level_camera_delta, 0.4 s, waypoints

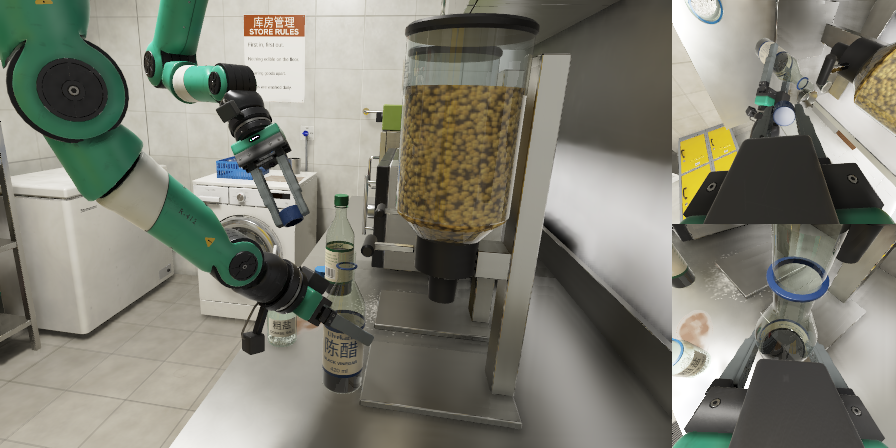R 33 335 591, 63 63 45, 59 -1 -81, 62. L -64 160 620, 44 77 -46, 88 -48 4, 30. Base. Camera 431, 1 27 96, 100 -3 0

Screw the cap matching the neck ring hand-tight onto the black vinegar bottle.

R500490486483488489490 L500499500497494503470 B500500500
